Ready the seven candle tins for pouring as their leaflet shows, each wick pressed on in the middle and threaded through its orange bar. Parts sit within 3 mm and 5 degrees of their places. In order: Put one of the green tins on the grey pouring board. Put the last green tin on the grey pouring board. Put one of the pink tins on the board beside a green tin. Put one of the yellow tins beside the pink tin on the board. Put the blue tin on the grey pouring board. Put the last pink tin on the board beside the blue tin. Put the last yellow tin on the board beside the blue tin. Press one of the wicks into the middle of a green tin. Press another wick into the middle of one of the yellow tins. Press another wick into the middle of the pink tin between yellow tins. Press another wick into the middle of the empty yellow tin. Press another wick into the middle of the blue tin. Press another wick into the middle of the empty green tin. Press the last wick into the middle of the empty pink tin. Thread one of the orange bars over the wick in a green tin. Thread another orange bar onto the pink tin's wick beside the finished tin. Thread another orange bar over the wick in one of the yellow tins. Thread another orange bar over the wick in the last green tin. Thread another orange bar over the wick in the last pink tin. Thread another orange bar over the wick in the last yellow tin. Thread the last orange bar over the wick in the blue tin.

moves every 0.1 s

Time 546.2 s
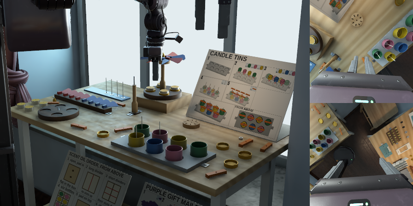C518 R533547518500600500533500406110e458469504 L500617683500600500494500400020e440522719

L491482548
L490484549
L489485549e479489509
L487486549e480485507
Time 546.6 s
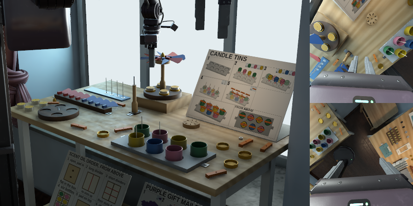C518 R533547518500600500533500406110e458469504 L496610702500600500494500400020e429516725

L487486549
L486488548
L485490548
L484491549
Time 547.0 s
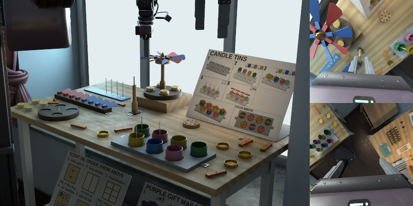C518 R533547519500600500533500406110e458469504 L490604726500600500494500400020e419513728

L482493549
L482495548
L481499547e495499501
L480502547
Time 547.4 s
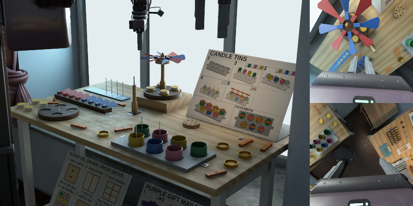C518 R533547519500600500533500406110e458469504 L482603748500600499494499400020e413514729

L478505546501499500500
L477510545
L476515543
L475518540
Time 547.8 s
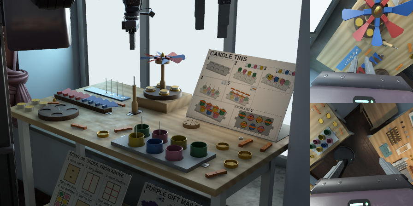C518 R533547519500600500533500406110e458469504 L472607768500600500495500400020e412516730

L473523536
L473526532
L471530529
L470532525e508526499
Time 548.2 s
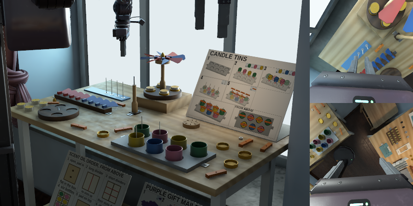C518 R533547519500600500533500406110e458469504 L460619784500600500495500400020e415523730

L469534520
L468536516
L470535511
L472531506
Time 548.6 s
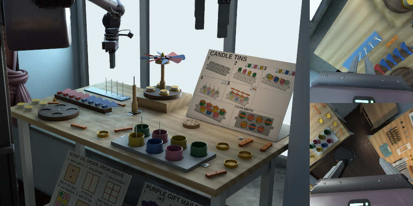C518 R533547519500600500533500406110e458469504 L447636792500600500495500400020e416534729

L478523503
L485515500
L492506499
hold
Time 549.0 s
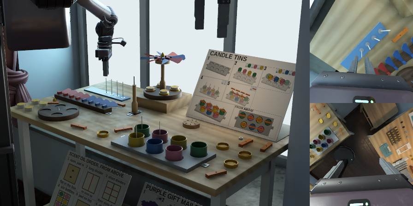C518 R533547519500600500533500406110e458469504 L440643793500600500495500400020e414539728

L499499498
hold
hold
hold
L499498498
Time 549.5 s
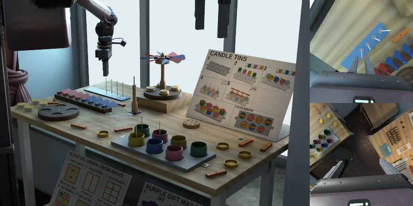C518 R533547519500600500533500406110e458469504 L440644793500600500495500400020e414538728

L500498497
L500498497
hold
hold
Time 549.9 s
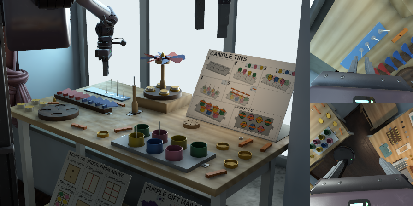C518 R533547519500600500533500406110e458469504 L440643792500600500495500400020e413538729

L499505498
L499513498
L499518499500501500500
L499518499
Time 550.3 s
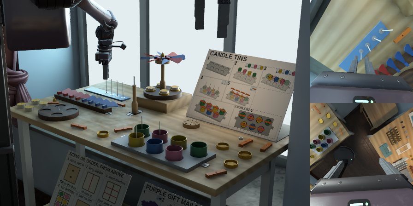C518 R533547519500600500533500406110e458469504 L440649792500600500495500400020e417543727

L499513498
L499508498
hold
hold
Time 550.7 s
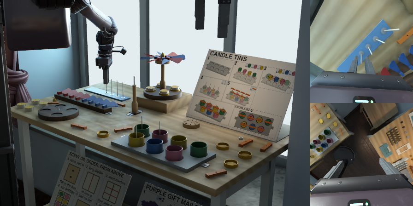C518 R533547519500600500533500406110e458469504 L440653792500600500494500400020e419548725

hold
L499499498500500500480
hold
hold
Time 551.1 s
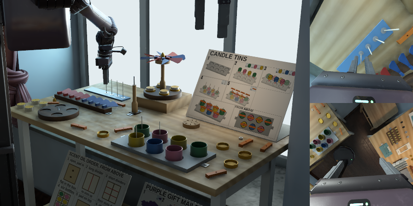C518 R533547519500600500533500406110e458469504 L440653792500600500494500400020e419548725

hold
hold
hold
hold
hold
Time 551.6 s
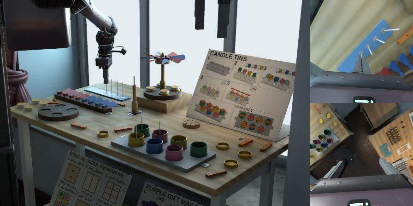C518 R533547519500600500533500406110e458469504 L440653792500600500494500400002e419548725

L501489499
L503479501
L507468502
L512459502
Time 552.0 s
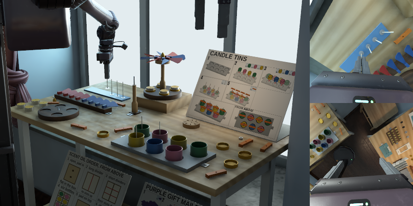C518 R533547519500600500533500406110e458469504 L442645793500600500494500400002e418541727

L517453499
L520451497
L522451494
L522452490
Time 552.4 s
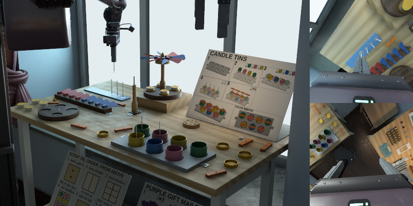C518 R533547519500600500533500406110e458469504 L451624793500600500494500400002e418529729

L523454485
L525456480
L526460474
L526464470
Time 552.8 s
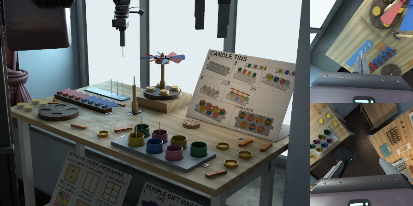C518 R533547519500600500533500406110e458469504 L463605785500600500494500400002e416518729

L526470464
L526476460
L526481457
L526484455e504489497
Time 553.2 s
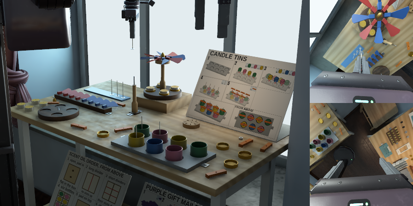C518 R533547519500600500533500406110e458469504 L475594769500600500494500400002e414513729

L524488453e507490497
L523492451e509489496
L522495451e512489495
L521497451e514494495
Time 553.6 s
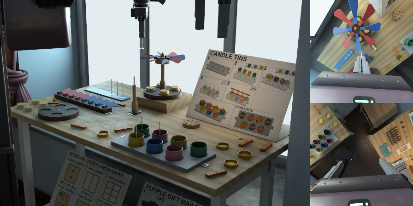C518 R533547519500600500533500406110e458468504 L486590748500600500494500400002e416508728

L520499450e517495494
L520501450e521490491
L519503451e522491490
L518505450
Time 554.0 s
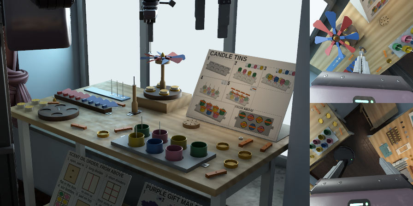C518 R533547519500600500533500406110e458469504 L496591726500600500494500400002e424504725

L517506450
L517507450
L516509450
L516510451
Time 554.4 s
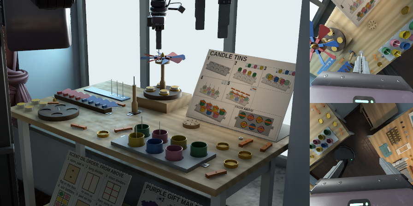C518 R533547519500600500533500406110e458469504 L504595703500600500494500400002e435505720

L515511451e531503481
L514513450e531504479
L513515451e531507477
L513516452
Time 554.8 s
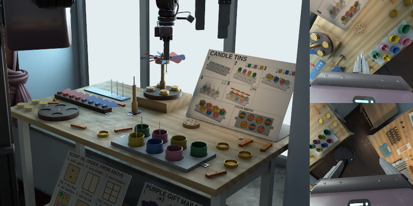C518 R533547518500600500533500406110e458468504 L511601681500600500494500400002e448507711

L512518453
L511520453
L510522454
L508524455
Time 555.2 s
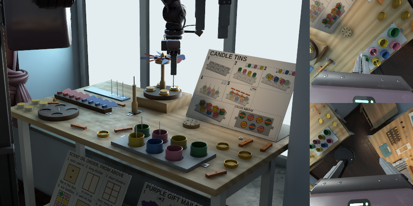C518 R533547518500600500533500406110e458468504 L517610660500600500494500400002e460513699

L506527456
L505529457
L504532460
L502534462
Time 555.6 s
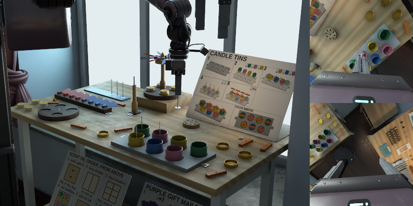C518 R533547518500600500533500406110e458468504 L520623640499600500494500400002e469523684

L501535466
L499534471
L498527480
L498518489
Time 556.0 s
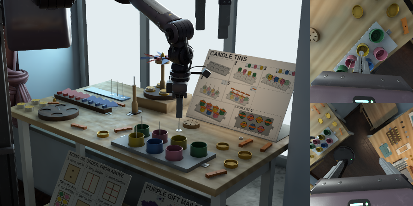C518 R533547518500600500533500406110e458468504 L521638627500600500494500400002e472533671

L498509496
hold
hold
hold
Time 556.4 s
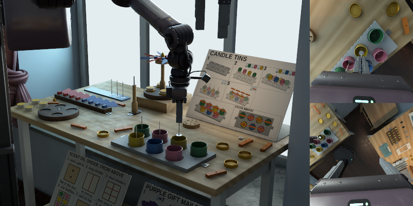C518 R533547519500600500533500406110e458468504 L521641626500600500494500400002e472535670

hold
hold
L498499501
L498499502
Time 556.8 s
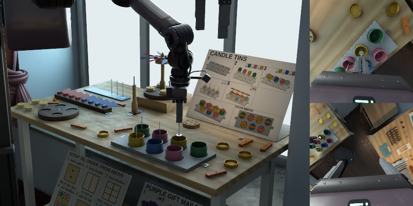C518 R533547518500600500533500406110e458468504 L521641626500600500494500400002e472535670

hold
hold
hold
L498507501
